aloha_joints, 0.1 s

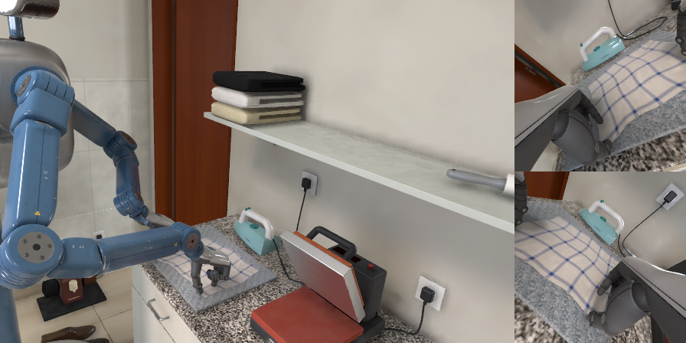R joints -32 48 7 113 40 -42 6, 474 -497 34, 0 0 -100, 99 15 0, 24, tips 21 35 177, 22 98 178, 8 62 106, -14 57 94, -30 56 84. L joints 51 -3 -109 97 -164 100 -62, 434 -216 36, 0 0 -100, -99 -15 0, 24, tips 21 -35 176, 22 -98 178, 9 -62 105, -14 -57 94, -31 -55 85. Torso joints 653. Camera -137 -1450 862, 61 72 -33, 78 -62 7
[0.885, -0.050, -1.899, 1.694, -2.861, 1.743, -1.085, 0.18, 0.021, -0.035, 0.176, 0.022, -0.098, 0.178, 0.009, -0.062, 0.105, -0.014, -0.057, 0.094, -0.031, -0.055, 0.085, -0.552, 0.839, 0.114, 1.975, 0.706, -0.739, 0.113, 0.18, 0.021, 0.035, 0.177, 0.022, 0.098, 0.178, 0.008, 0.062, 0.106, -0.014, 0.057, 0.094, -0.030, 0.056, 0.084, 0.653]

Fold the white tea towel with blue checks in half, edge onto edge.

[0.884, -0.051, -1.901, 1.688, -2.862, 1.739, -1.084, 0.18, 0.021, -0.034, 0.176, 0.021, -0.098, 0.178, 0.009, -0.062, 0.106, -0.014, -0.057, 0.094, -0.030, -0.055, 0.085, -0.549, 0.837, 0.110, 1.970, 0.705, -0.735, 0.110, 0.18, 0.021, 0.034, 0.177, 0.022, 0.098, 0.179, 0.009, 0.061, 0.105, -0.015, 0.057, 0.094, -0.030, 0.056, 0.085, 0.653]
